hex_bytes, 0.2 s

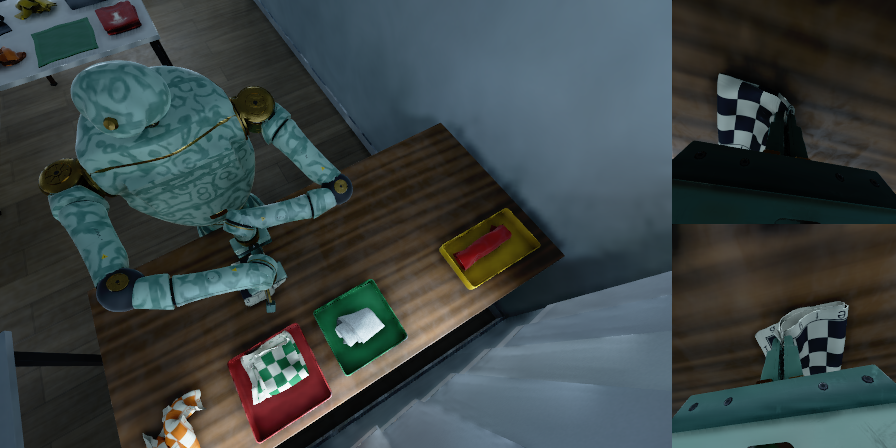R -212 948 233, -8 99 12, -87 -2 -50, 4. L -258 948 331, 2 100 -7, 86 2 50, 4. Base. Camera 1005, 0 91 42, 100 0 0

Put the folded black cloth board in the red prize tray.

8007F780F7EC807803FFF80680C81480A8127FFFFF800800800
